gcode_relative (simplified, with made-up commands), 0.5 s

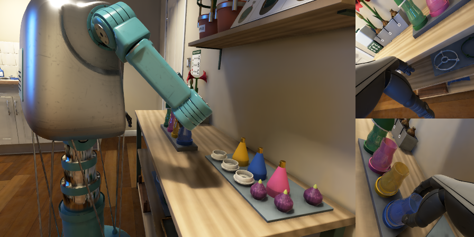R 445 -117 120, 0 0 -100, 99 16 0, 46, tips 15 15 124, 22 76 125, 4 76 125. L 311 302 17, 0 0 -100, -100 0 0, 96, tips 15 12 123, 21 -106 124, 4 -106 125. Base. Camera -186 -795 368, 63 74 -24, 77 -64 5

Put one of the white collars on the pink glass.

T1 G91 G1 X1.0 Y-6.3 Z22.9 A0.0 B0.0 C-0.3 S60.5
T1 M100 (thumb) 0.0 -5.1 0.0
T1 M100 (index) 0.0 6.5 0.0
T1 M100 (middle) 0.0 6.2 0.0
